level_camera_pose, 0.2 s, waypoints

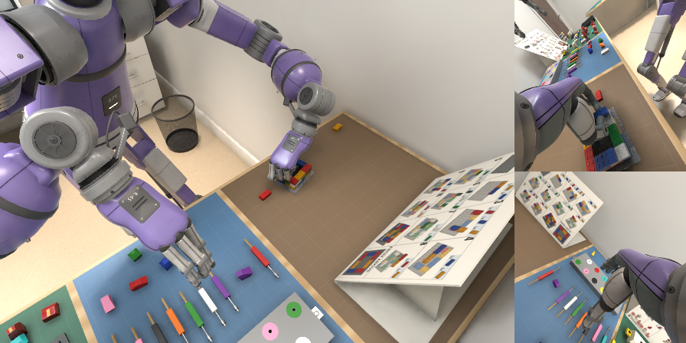R -140 430 231, 0 100 0, 85 0 -52, 96, tips 15 -12 123, 21 106 124, 4 106 125, -13 107 122. L 46 633 544, 1 100 0, 65 0 76, 4, tips 18 -33 107, 18 -59 109, 7 -45 63, -11 -43 56. Base. Camera 655, -3 75 67, 100 4 0
R465608308500600500585500448096t500500500i500500500m500500500r500500500 L511658386501600500565500576004t500500500i500500500m500500500r500500500 B500500500

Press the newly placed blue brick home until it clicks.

L512659386501600500565500576000t501492497i501508496m500501501
